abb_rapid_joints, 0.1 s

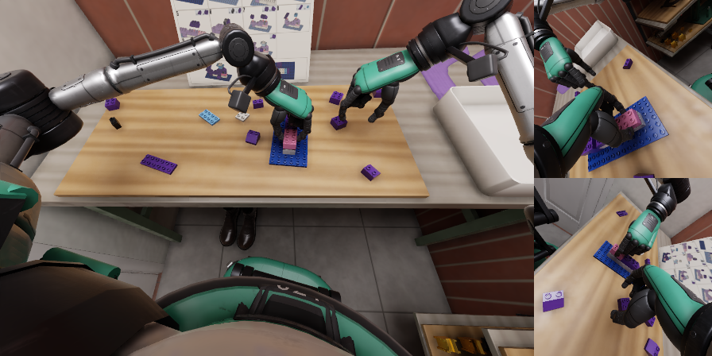R joints 64 29 -39 87 86 -94 -53, 520 -88 95, 1 0 -100, -12 99 0, 32, tips 15 14 124, 15 79 125, 6 43 74, -10 40 66, -22 39 59. L joints 79 50 -74 111 92 -61 -26, 455 56 65, 2 1 -100, -15 99 1, 17, tips 16 -23 124, 16 -66 125, 7 -45 63, -10 -43 56, -22 -42 51. Torso joints 209. Base. Camera 141 19 419, 46 16 -87, 25 -97 -4
T_ROB_R: MoveAbsJ [63.7,29.4,-39.4,87.4,86.0,-94.0,-53.3], vmax, fine, tool0;
T_ROB_R: g_MoveTo 31.9;
T_ROB_R: Set_thumb [15.0,14.4,124.3];
T_ROB_R: Set_index [15.1,79.3,125.1];
T_ROB_R: Set_middle [5.9,43.3,74.4];
T_ROB_R: Set_ring [-9.6,39.9,66.2];
T_ROB_R: Set_little [-21.6,38.6,59.2];
T_ROB_L: MoveAbsJ [79.4,49.8,-74.2,111.3,92.2,-60.7,-25.5], vmax, fine, tool0;
T_ROB_L: g_MoveTo 17.0;
T_ROB_L: Set_thumb [16.0,-23.5,124.1];
T_ROB_L: Set_index [16.3,-65.7,125.2];
T_ROB_L: Set_middle [6.6,-45.2,62.6];
T_ROB_L: Set_ring [-10.1,-43.3,55.7];
T_ROB_L: Set_little [-21.9,-41.6,50.7];
Set_torso [209.1];
Set_base [0.0,0.0,0.0];

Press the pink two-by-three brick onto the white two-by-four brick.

T_ROB_R: g_MoveTo 31.3;
T_ROB_R: Set_thumb [14.5,14.7,124.0];
T_ROB_R: Set_index [14.8,78.8,124.8];
T_ROB_R: Set_middle [6.3,43.3,74.2];
T_ROB_R: Set_ring [-9.6,40.3,66.0];
T_ROB_R: Set_little [-21.4,38.6,59.3];
T_ROB_L: MoveAbsJ [79.4,50.0,-74.0,111.4,92.3,-60.8,-25.5], vmax, fine, tool0;
T_ROB_L: g_MoveTo 18.5;
T_ROB_L: Set_thumb [15.9,-23.3,124.1];
T_ROB_L: Set_index [16.3,-67.7,125.2];
T_ROB_L: Set_middle [6.6,-45.2,62.5];
T_ROB_L: Set_ring [-10.4,-42.7,55.9];
T_ROB_L: Set_little [-21.5,-41.6,50.6];
Set_base [0.0,0.1,0.0];
